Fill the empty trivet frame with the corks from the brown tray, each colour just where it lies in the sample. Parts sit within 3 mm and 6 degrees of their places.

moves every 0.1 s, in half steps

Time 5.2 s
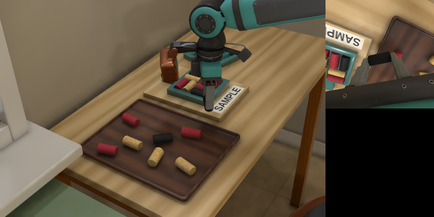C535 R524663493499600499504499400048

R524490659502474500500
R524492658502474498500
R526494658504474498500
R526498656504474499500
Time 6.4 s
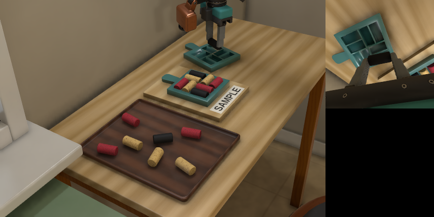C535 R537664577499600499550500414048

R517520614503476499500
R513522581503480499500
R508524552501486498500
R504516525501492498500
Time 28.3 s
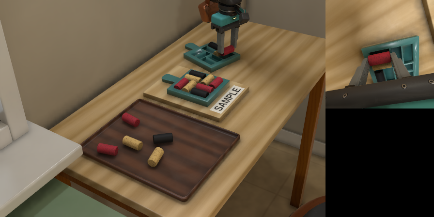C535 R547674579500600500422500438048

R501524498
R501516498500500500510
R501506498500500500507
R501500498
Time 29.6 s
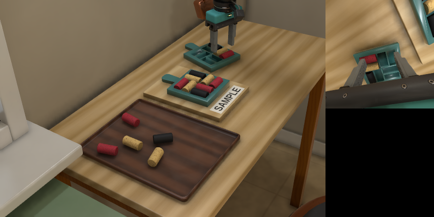C535 R541665567500600500419500442062

R436470365500518500500
R433478358500518500500
R433486358499518502500
R433492358499518502500
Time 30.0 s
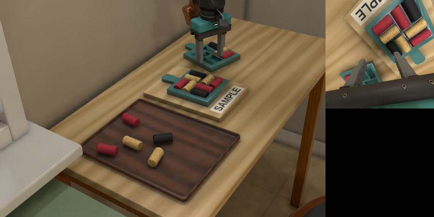C535 R528662542500600501413500451062

R432496357499518502500
R429498357497518501500
R431502358497520501500
R430504357497520501500
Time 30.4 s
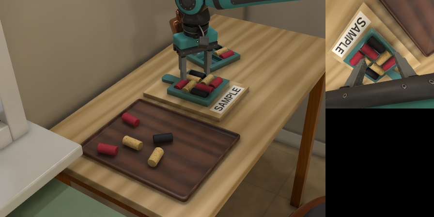C535 R516662517500600501408500462062

R431508357499518502500
R432512357497518501500
R432518358497518501500
R434522362498520499500
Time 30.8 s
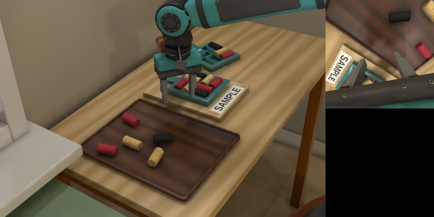C535 R503664491500600501404500473062

R441526376498518499500
R451528396498516501500
R465530428498514501500
R479530455498510502500
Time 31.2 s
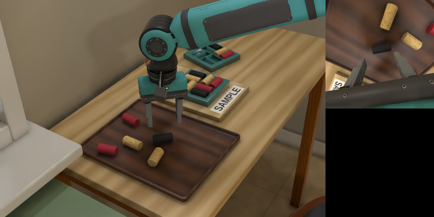C535 R495669474500600501402500483062

R490522478
hold
hold
hold
R500498500500502500500
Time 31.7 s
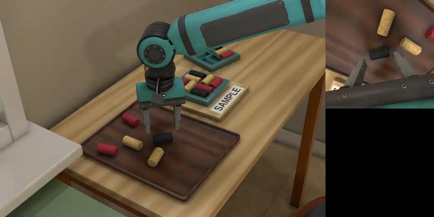C535 R494672472500600500401500484062

hold
R502506500
R504522503
R504532503
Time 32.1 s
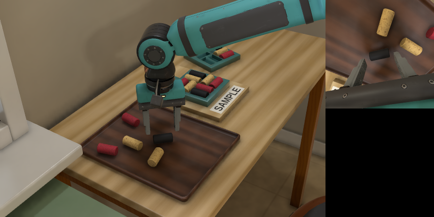C535 R494673472500600500401500485062

R502532500
R502522500
hold
hold
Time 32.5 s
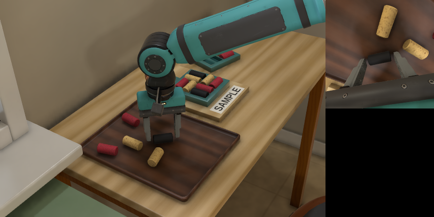C535 R494678473500600500401500485062

hold
R502498498500500500482
hold
hold
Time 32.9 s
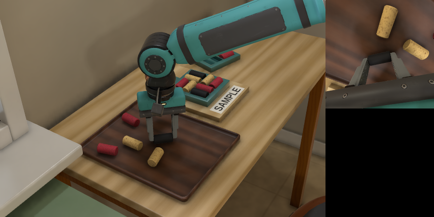C535 R494678472500600500401500485048

hold
hold
R500498500500500500495
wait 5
R504498501
hold
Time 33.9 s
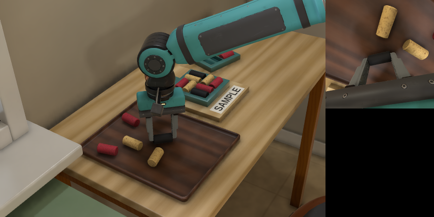C535 R494678472500600500401500485048

hold
hold
R502478502
R504456511
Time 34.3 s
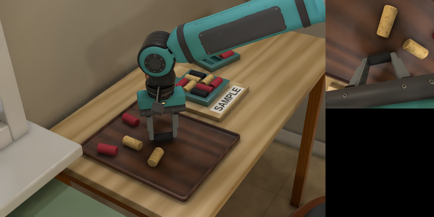C535 R494676473500600500401500485048

R515436535500506502500
R527432563500516500500
R540440599500526500500
R548454624500534500500
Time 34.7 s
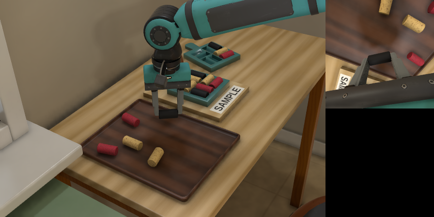C535 R499665485500600499400500495048

R554470640502540500500
R557478645502544500500
R557486648502544498500
R557492648502544498500
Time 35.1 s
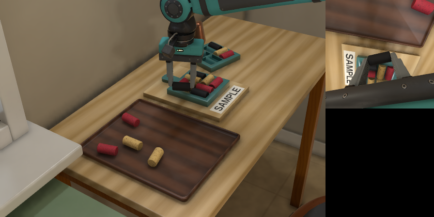C535 R509662511499600499402500522048

R556496648502542498500
R558500646504542499500
R557504647504544499500
R557508647502544499500
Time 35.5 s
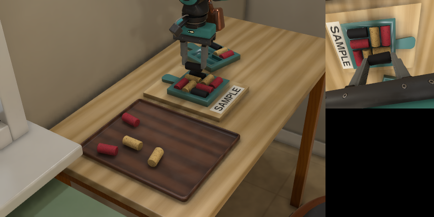C535 R519662538499600499412500547048

R556512646502544499500
R555516644502542499500
R551520627502542499500
R543524608502540499500
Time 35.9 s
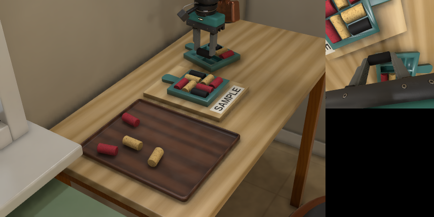C535 R528665563499600499427500569048

R531526577502532499500
R520526548501524499500
R510518522501514499500
hold
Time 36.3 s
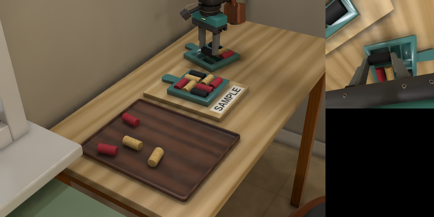C535 R531670571500600499438501578048

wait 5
R500496497
hold
hold
hold
R502512497
